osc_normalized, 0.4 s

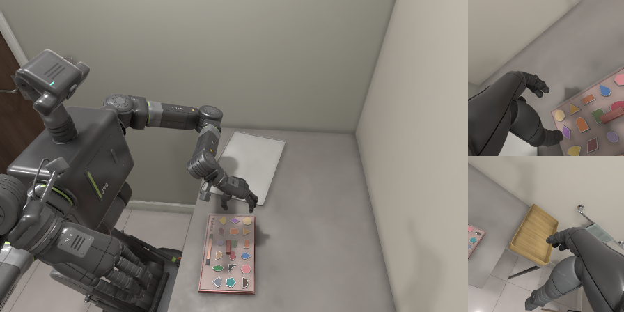R 313 -340 498, 0 0 -100, 100 0 0, 96, tips 15 -12 123, 21 106 124, 4 106 125, -13 107 122, -28 104 102. L 447 78 153, 0 0 -100, -99 -14 0, 70, tips 15 -4 124, 24 -89 126, 6 -89 125, -10 -40 66, -21 -39 60. Base. Camera 590 -538 1019, -17 70 -70, 98 19 -4

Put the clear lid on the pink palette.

done
